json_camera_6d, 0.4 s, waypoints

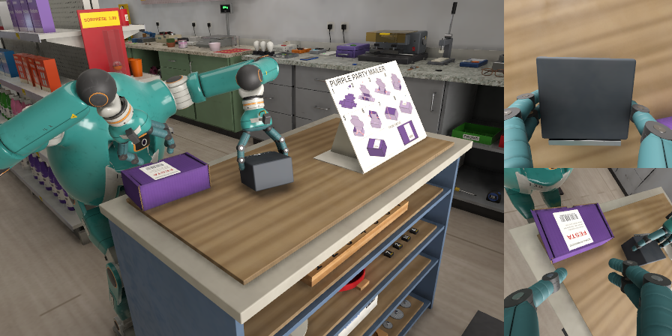R -236 -36 921, 24 49 84, 88 -48 2, 60, tips 0 -39 145, 12 38 146, -12 37 147. L 29 -23 1101, 16 98 15, -93 20 -32, 114, tips 0 63 148, 12 -68 145, -12 -68 146. Base. Camera 513, -5 -91 -41
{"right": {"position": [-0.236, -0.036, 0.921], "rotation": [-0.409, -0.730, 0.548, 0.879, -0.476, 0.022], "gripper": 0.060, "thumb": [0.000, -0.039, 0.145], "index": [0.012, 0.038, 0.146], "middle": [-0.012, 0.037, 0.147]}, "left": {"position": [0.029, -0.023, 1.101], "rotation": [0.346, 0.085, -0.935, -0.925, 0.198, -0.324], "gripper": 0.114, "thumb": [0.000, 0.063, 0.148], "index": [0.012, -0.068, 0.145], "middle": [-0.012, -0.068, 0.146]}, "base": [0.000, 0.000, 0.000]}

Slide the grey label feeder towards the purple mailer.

{"right": {"position": [-0.238, -0.037, 0.922], "rotation": [-0.407, -0.727, 0.552, 0.881, -0.472, 0.028], "gripper": 0.060, "thumb": [0.000, -0.039, 0.145], "index": [0.012, 0.038, 0.146], "middle": [-0.012, 0.038, 0.147]}, "left": {"position": [-0.010, -0.029, 1.127], "rotation": [0.315, 0.110, -0.943, -0.939, 0.183, -0.292], "gripper": 0.100, "thumb": [0.000, 0.035, 0.150], "index": [0.012, -0.034, 0.148], "middle": [-0.012, -0.036, 0.149]}, "base": [0.000, 0.000, 0.000]}
